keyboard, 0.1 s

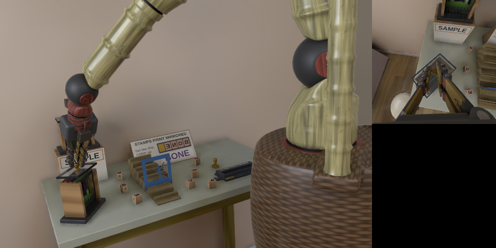R -367 362 1018, -33 84 44, 79 -1 61, 14. Base. Camera 539, -2 26 97, 100 7 0

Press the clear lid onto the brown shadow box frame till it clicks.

> x14
